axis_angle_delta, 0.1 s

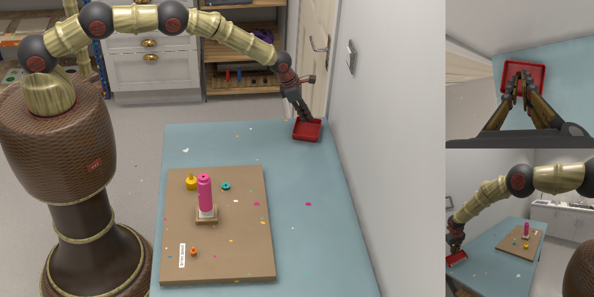R 607 706 81, 26 32 -91, 58 -81 -11, 7. Base. Camera 1429 -667 1275, -52 56 -65, 76 65 -4

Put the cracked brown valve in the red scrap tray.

position: 0.0 0.1 -2.8; rotation: 0.68 -0.73 -0.10 0.1; gripper: 0.6
base: 0.0 0.0 0.0
